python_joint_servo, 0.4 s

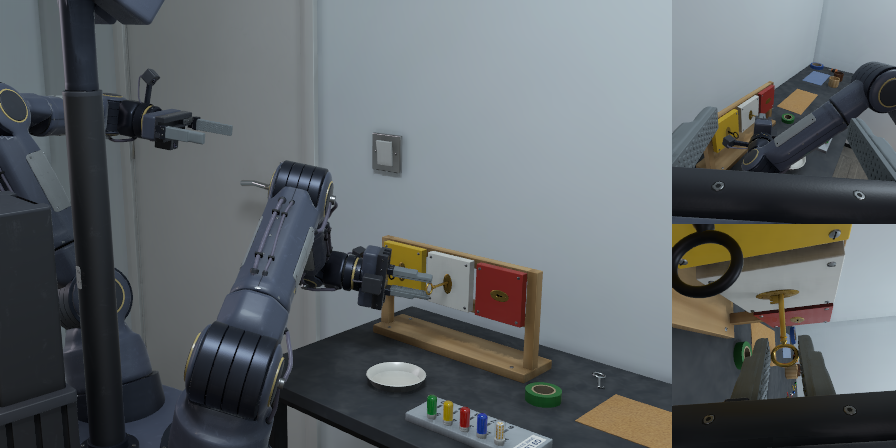R joints -39 68 -6 73 89 -94 44, 603 -64 151, 57 -81 -12, 1 -14 99, 23. L joints -4 -15 -31 100 57 86 85, 360 262 432, 48 -87 -13, -87 -49 1, 110. Torso joints 436. Camera -570 -1083 654, 66 71 -24, 73 -68 0
right.servo_j([-0.683, 1.189, -0.108, 1.274, 1.556, -1.639, 0.761])
right.gripper.move(0.023)
left.servo_j([-0.072, -0.268, -0.533, 1.740, 0.994, 1.500, 1.492])
left.gripper.move(0.110)
torso.move(0.436)

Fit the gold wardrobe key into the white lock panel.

right.servo_j([-0.675, 1.200, -0.111, 1.244, 1.550, -1.629, 0.741])
right.gripper.move(0.000)
